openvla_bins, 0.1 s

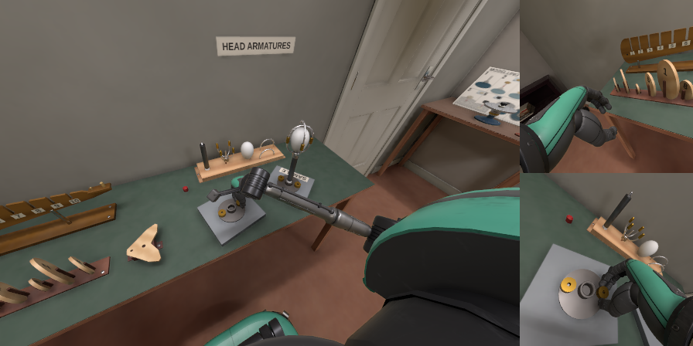R -72 99 615, -5 72 70, -37 -66 65, 20, tips 11 27 124, 25 61 125, 7 63 126, -10 43 56, -22 41 51. L -642 395 183, -20 40 90, 90 43 1, 35, tips 15 -22 124, 24 -72 125, 6 -72 126, -10 -40 66, -22 -39 60. Base. Head -27 38. Camera 546, 5 -72 -69

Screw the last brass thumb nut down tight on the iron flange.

125 115 124 134 120 128 60 128 127 127 128 130 128 128 130 128 128 128 128 128 128 128 128 128 128 128 128 128 92 128 128 128 128 128 128 128 128 128 128 128 128 128 128 128 128 128 128 128 128
